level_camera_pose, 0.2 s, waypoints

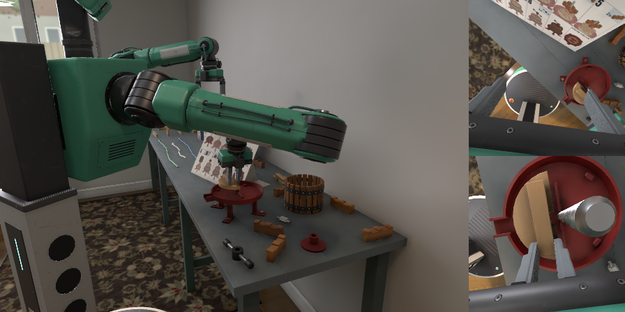R -13 369 1012, -10 97 24, 93 0 36, 21. L -102 101 1273, 0 100 0, 84 0 -54, 110. Base. Camera 512, -1 27 96, 100 3 0
R497592503490597524593500536021 L474525568500600500584500446110 B500500500

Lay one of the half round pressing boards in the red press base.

R498600503490597524594501535000 L475525568500600500584500446110 B501500500
